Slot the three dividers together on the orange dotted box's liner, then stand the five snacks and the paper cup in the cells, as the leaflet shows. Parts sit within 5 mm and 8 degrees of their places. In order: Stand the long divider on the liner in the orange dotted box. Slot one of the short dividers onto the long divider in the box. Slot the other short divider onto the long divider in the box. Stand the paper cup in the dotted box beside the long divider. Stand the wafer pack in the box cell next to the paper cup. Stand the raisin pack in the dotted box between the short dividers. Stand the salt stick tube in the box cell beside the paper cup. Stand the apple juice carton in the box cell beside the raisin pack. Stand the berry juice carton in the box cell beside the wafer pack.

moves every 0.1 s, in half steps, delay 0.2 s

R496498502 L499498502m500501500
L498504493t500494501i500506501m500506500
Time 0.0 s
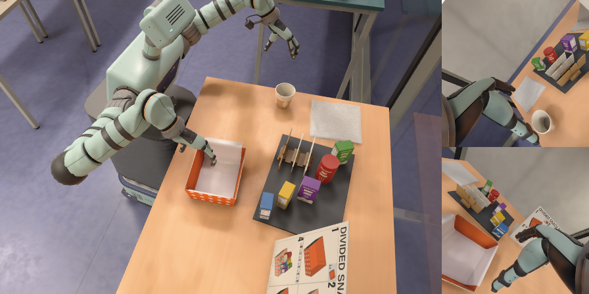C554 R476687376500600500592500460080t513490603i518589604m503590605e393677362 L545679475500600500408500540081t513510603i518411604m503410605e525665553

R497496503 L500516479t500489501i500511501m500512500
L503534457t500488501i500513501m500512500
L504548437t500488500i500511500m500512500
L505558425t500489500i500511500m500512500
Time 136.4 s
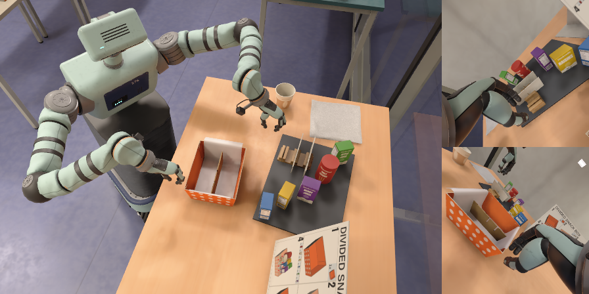C554 R453717374509600499598491482014t513526604i517553605m504553605e358702362 L538712417499600501404499528023t513479605i518444606m503444605e516676499

R403466490502500507500 L565544462497510497500t501492498i499505498m500504499
R409466489502502507500 L549532471497508497500t500503501i500496500m500500501
R416468490501500508500 L533520481i500496501
R434476493 L516508490
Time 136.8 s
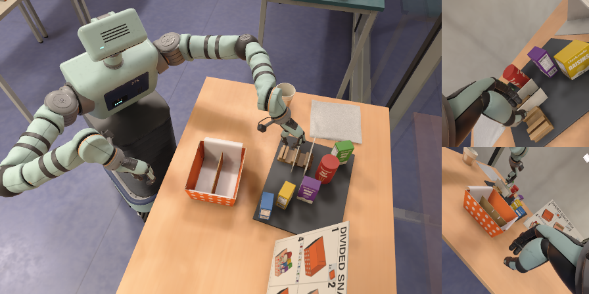C554 R432711371504600499598496482014t513526604i517553605m504553605e339694364 L554724408499600501406498535013t513473604i518449605m503446605e517685490

R456484496502500504500 L504502498
R477490499
R493494499
hold
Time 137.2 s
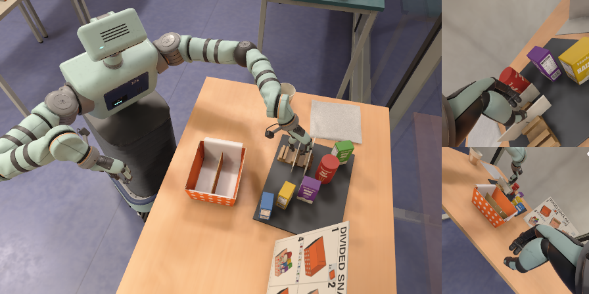C554 R417706369501600500598499482014t513526604i517553605m504553605e326689369 L559727405500600500407499537017t513475604i518445606m503445606e516688486

hold
hold
hold
hold
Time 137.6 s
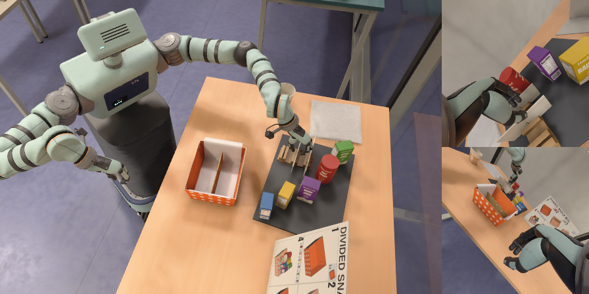C554 R417706368500600500598500482014t513526604i517553605m504553605e325688370 L559727405500600500407500537018t513475604i518445606m503445606e516688487

L497496500
L496494502
hold
hold
hold
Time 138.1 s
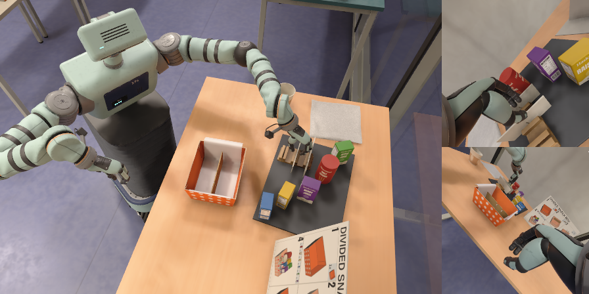C554 R417706368500600500598500482014t513526604i517553605m504553605e325688369 L558727405500600500407500537018t513475604i518445606m503445606e516688487

L500510503500502500500
L502524501
L502532501
L500534503
L500530503
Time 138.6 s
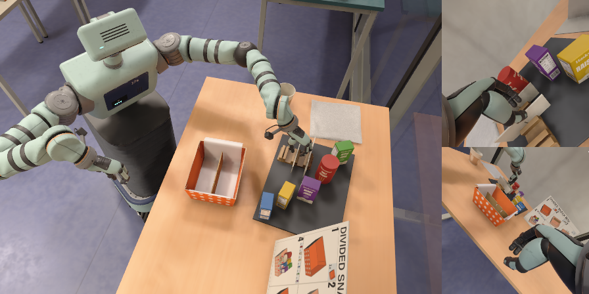C554 R416706368500600500598500482014t513526604i517553605m504553605e325688369 L559730405500600500407500538018t513475604i518445606m503445606e517689487

L499524504
L497512503
hold
hold
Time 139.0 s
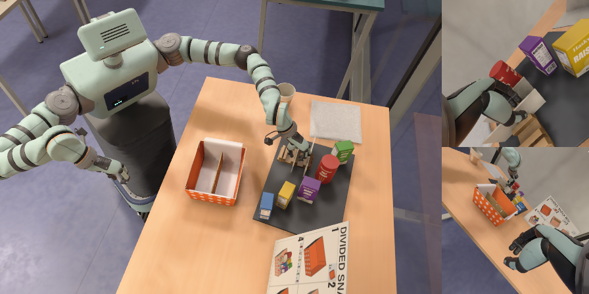C554 R417706368500600500598500482014t513526604i517553605m504553605e325688369 L559737405500600500407500538018t513475604i518445606m503445606e517692487

Lt500498501i500504500m500504500
Lt500496501i500506500m500506500
Lt500495500i500506500m500506500
Lt500494500i500506500m500506500
Lt500494500i500506500m500506500
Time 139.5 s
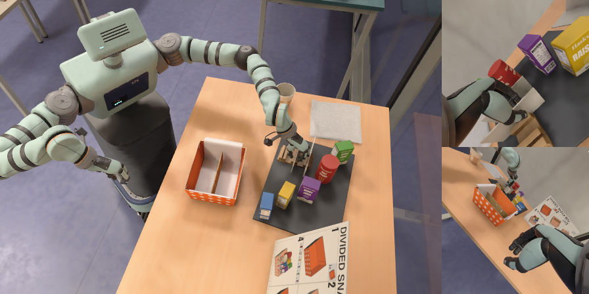C554 R416706368500600500598500482014t513526604i517553605m504553605e325688369 L559737405500600500407500538013t513474605i518448606m503448606e517693487

Lt500494500i500507500m500506500
Lt500494499m500505499
Lt500495498i500504498m500502498
Lt500493497i500503498
